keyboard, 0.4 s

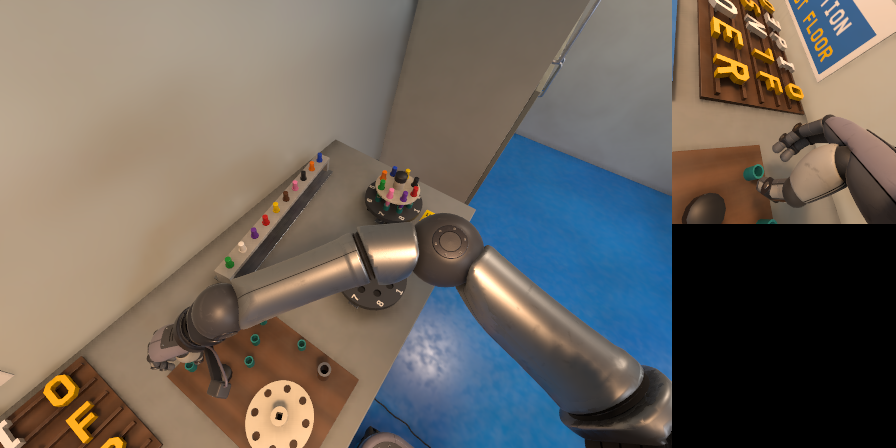R -215 566 130, 0 100 0, -100 0 -9, 29, tips 13 19 105, 20 60 105, 5 60 105, -9 34 56. Base. Camera 630, 6 79 61, 100 -8 0

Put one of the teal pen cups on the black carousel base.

> a1 f19 w1 x1
